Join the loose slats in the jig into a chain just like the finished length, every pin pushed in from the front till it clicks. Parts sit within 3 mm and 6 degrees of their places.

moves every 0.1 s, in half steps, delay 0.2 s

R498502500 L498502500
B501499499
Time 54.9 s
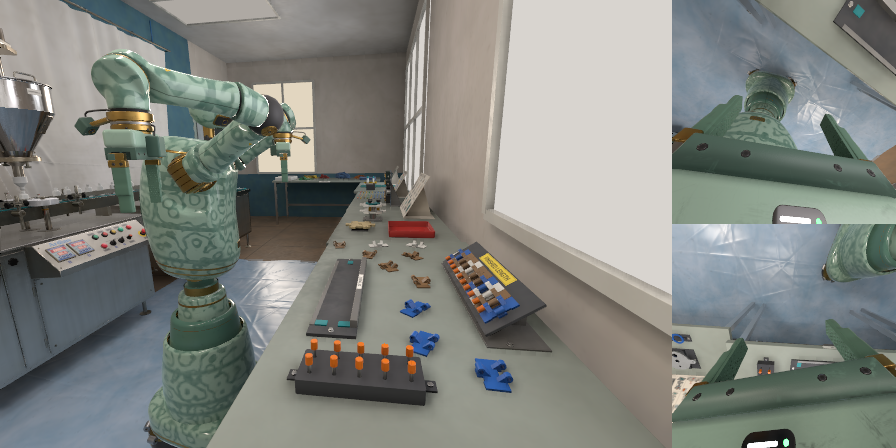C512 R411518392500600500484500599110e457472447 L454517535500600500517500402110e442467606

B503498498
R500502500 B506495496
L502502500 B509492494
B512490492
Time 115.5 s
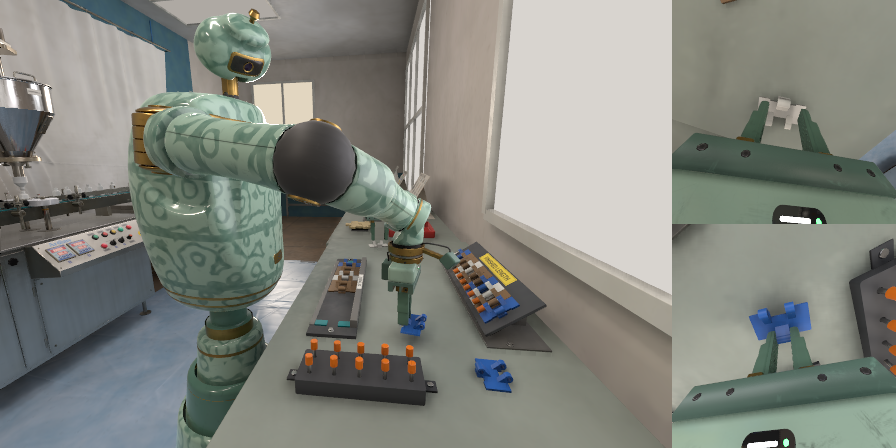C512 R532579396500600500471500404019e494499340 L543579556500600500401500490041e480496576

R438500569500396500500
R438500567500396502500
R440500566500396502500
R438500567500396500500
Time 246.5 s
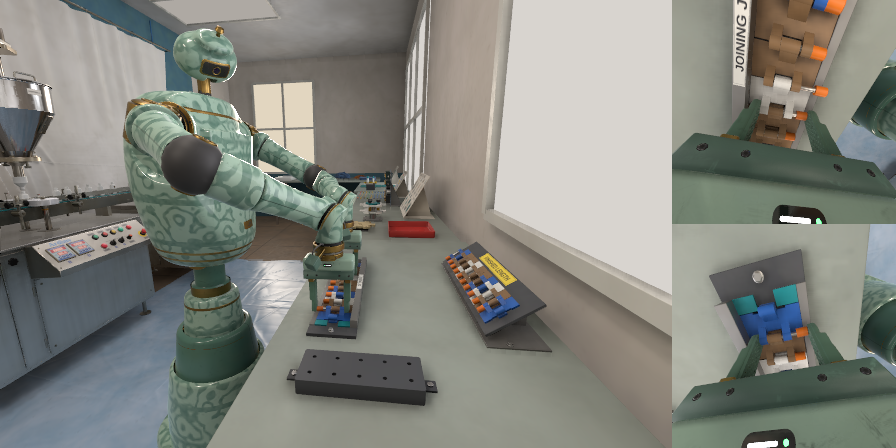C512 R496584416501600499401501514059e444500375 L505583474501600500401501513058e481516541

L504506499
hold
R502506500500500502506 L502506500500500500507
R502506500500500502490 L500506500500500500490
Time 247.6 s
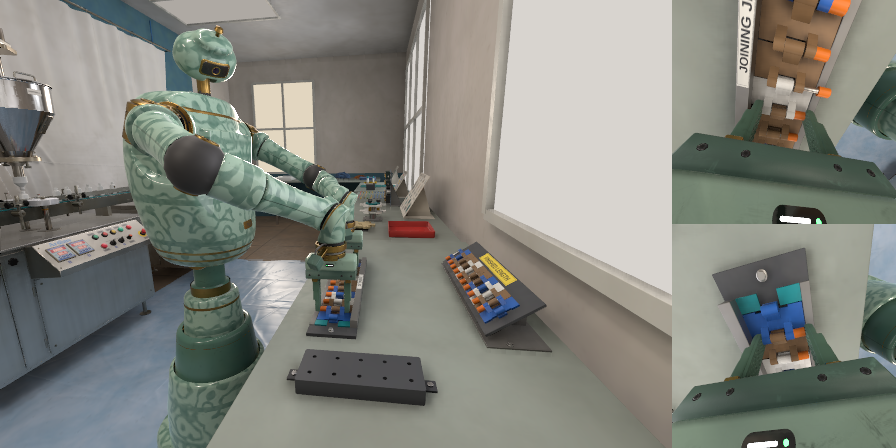C512 R496584416500600499401500514056e445500376 L506583473501600500401501513056e481516540

hold
R500506498
L500492498
L499478496
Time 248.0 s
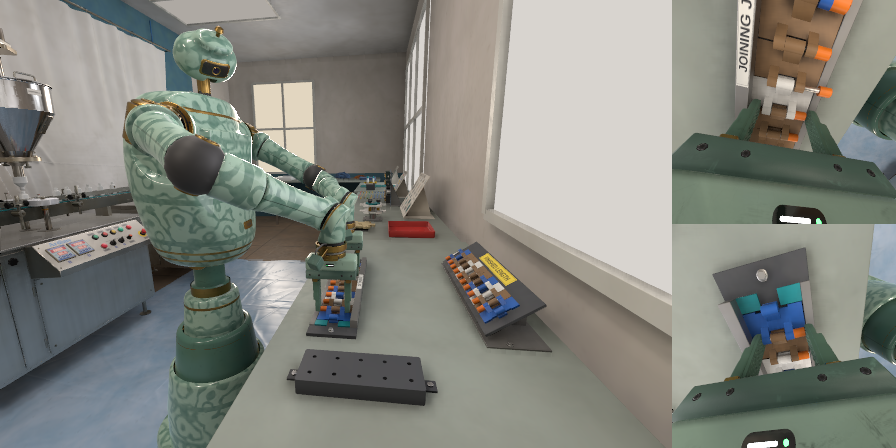C512 R496584416500600499401500514056e445500376 L506584474501600500401501513063e481516540

L496472486500500500520
L490476473
L484492462
L483508458
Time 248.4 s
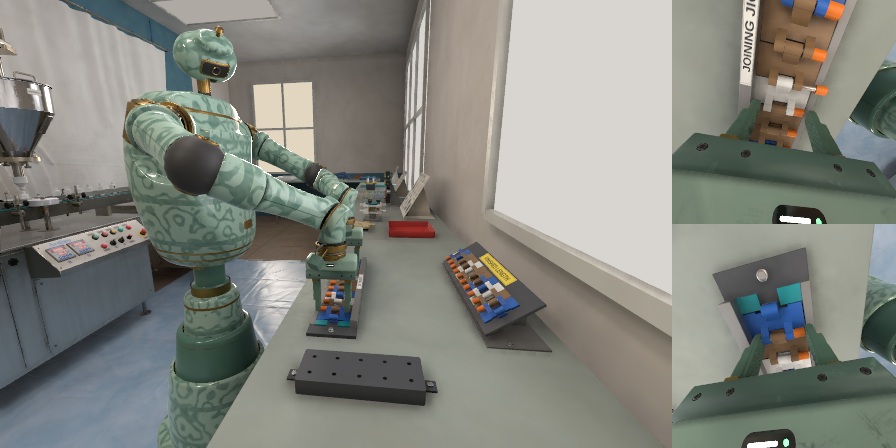C512 R496584416500600499401500514056e445500376 L505580473501600500401501513068e482514540

L487520468
L493524483
L497524494500500500493
L500518498
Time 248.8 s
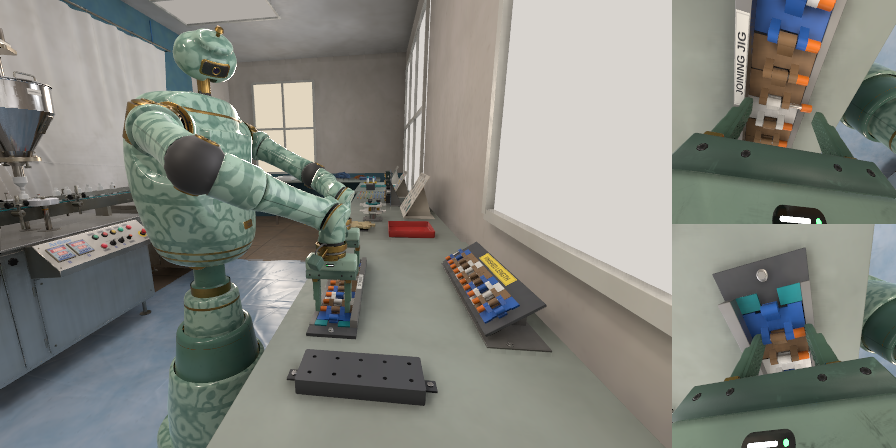C512 R496584416499600499401500514056e445500376 L502580465501600500401501513083e480514533

L502512500500500500489
L504506499
L502504500500500500491
L506504499
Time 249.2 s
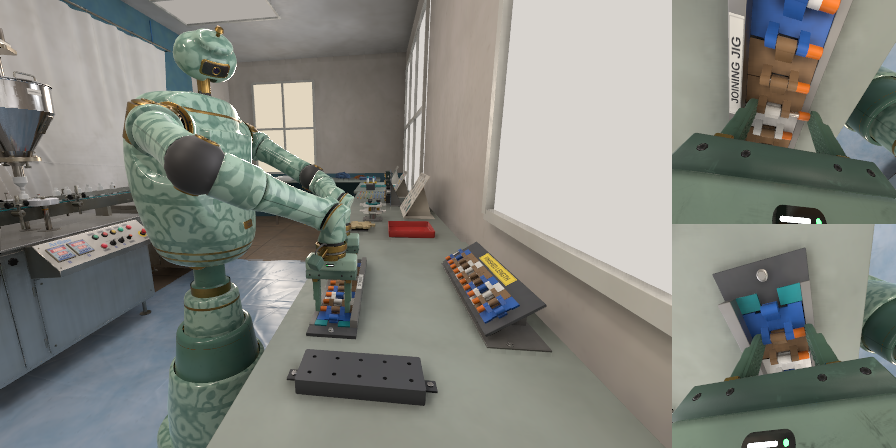C512 R496584416499600499401500514056e445500376 L503583464501600500401501513068e479516531

L504504499500500502490
L508504499
L504506499500500500488
hold
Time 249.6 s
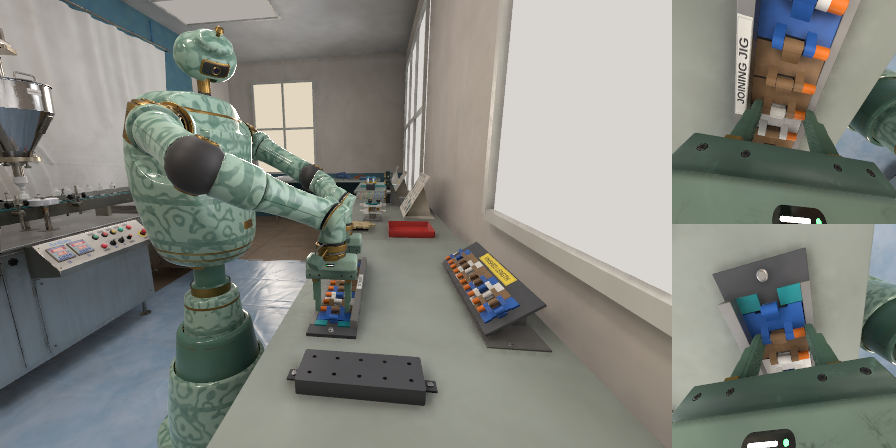C512 R496584416499600499401500514056e445500376 L504583464501600500401501513057e479515530

hold
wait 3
R500506500500500500510 L502506502500500500510
R500506500500500500507 L502506502500500500507
hold
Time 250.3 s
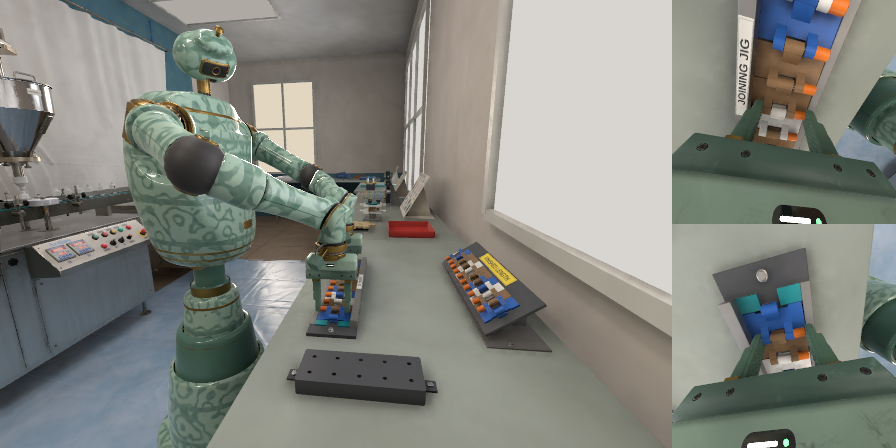C512 R496584416499600499401500514056e445500376 L504583464500600500401500513056e478515530

hold
R498494500 L498492500
R498480500 L498480500
R494458501 L494460501
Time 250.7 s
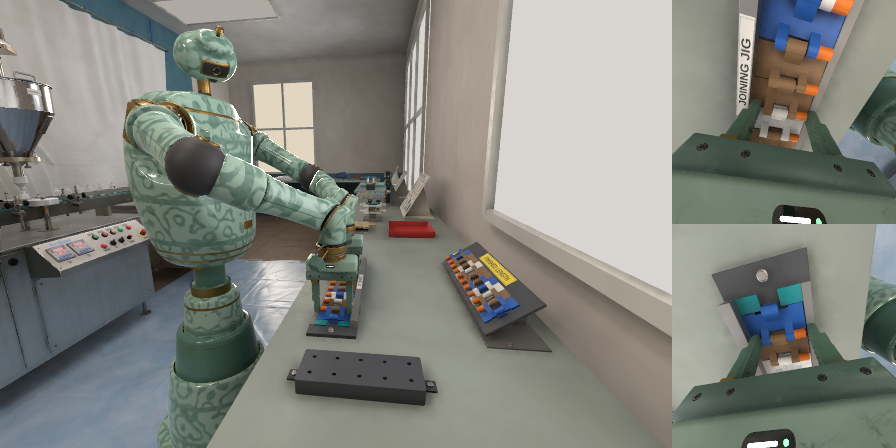C512 R496585416499600499401499514063e445500376 L505584464500600500401500513063e478516530

R484434501 L484438503
R476422504 L476426504
R474424504e484452478 L476426504
R482446503 L484448503500500500500
